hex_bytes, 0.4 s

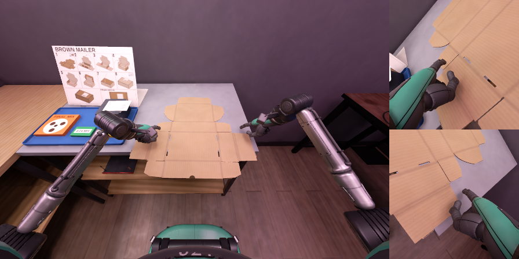R 272 452 330, 15 94 -30, -35 34 87, 0, tips 38 83 86, 27 144 96, 6 36 72, -9 33 67, -19 33 63. L -194 460 309, -4 99 -15, -18 -15 -97, 0, tips 38 -83 86, 27 -143 97, 5 -36 72, -9 -33 67, -19 -34 62. Base. Head 0 41. Camera 1284, 0 75 66, 100 0 0

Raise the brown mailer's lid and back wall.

6758FB7A97E874B488FFF800800800800800800800800800800800800800800800BED81F86D8E37E19D6FFF800800800800800800800800800800800800800800800800800800800800
